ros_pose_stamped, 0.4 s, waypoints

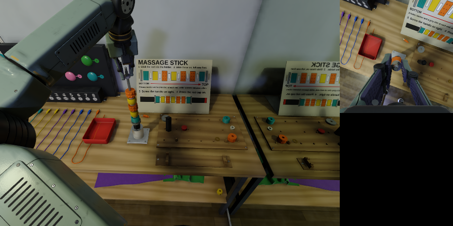R 730 277 348, 31 19 -93, 49 -87 -2, 20. Base. Head 11 42. Camera 238 17 623, 73 15 -67, 20 -98 0
pose: {position: {x: 0.7297, y: 0.2766, z: 0.3477}, orientation: {x: -0.950, y: -0.250, z: -0.178, w: 0.055}}
gripper: {position: 0.0195}
base: {forward: 0.0000, left: 0.0000, turn_left: 0.000}
head: {pan: 0.201, tilt: 0.728}

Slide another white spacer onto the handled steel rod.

pose: {position: {x: 0.7279, y: 0.2759, z: 0.2983}, orientation: {x: -0.936, y: -0.248, z: -0.240, w: 0.069}}
gripper: {position: 0.0139}
base: {forward: -0.0001, left: 0.0000, turn_left: 0.000}
head: {pan: 0.199, tilt: 0.728}
